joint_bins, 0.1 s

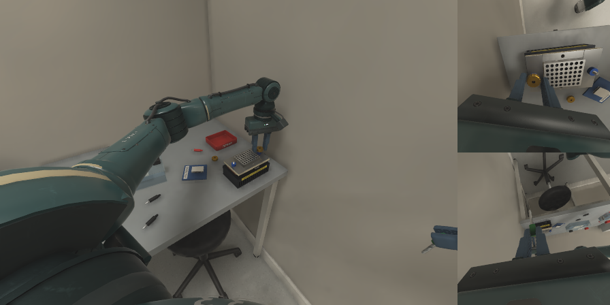R joints 112 70 -106 124 118 -49 -25, 409 -147 190, 21 67 -71, -95 32 2, 10. L joints 84 34 -76 64 81 -97 81, 586 260 93, 0 -1 -100, -79 62 -1, 31. Torso joints 316. Base. Head 36 37. Camera 100 51 458, 65 47 -60, 58 -81 0

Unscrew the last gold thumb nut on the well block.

128 128 128 128 128 128 128 1 131 129 122 130 131 131 83 94 128 128 128 128 128 128
